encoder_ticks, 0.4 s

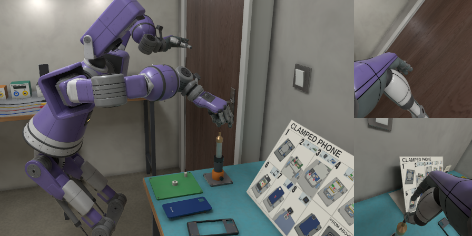R joints 139 49 -105 109 51 -72 106, 625 -186 235, 33 18 -93, 83 -53 19, 18, tips 16 24 124, 15 70 126, 6 44 74, -10 40 66. L joints 18 142 38 143 -114 110 22, 443 297 447, 94 27 -22, 25 -96 -10, 96, tips 15 12 123, 21 -106 124, 4 -106 125, -13 -107 122. Torso joints 380. Base. Camera 612 -1295 664, -13 93 -35, 99 14 0
3632,2602,851,3289,2629,1224,3258,18,16,24,124,15,70,126,6,44,74,-10,40,66,2253,3660,2481,3678,749,3300,2298,96,15,12,123,21,-106,124,4,-106,125,-13,-107,122,380,0,0,2048

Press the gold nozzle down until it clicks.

3632,2602,851,3289,2629,1225,3258,32,64,96,80,24,139,102,4,146,110,-17,133,109,2253,3660,2481,3678,750,3300,2298,96,15,12,123,21,-106,124,4,-106,125,-13,-107,122,380,0,0,2048
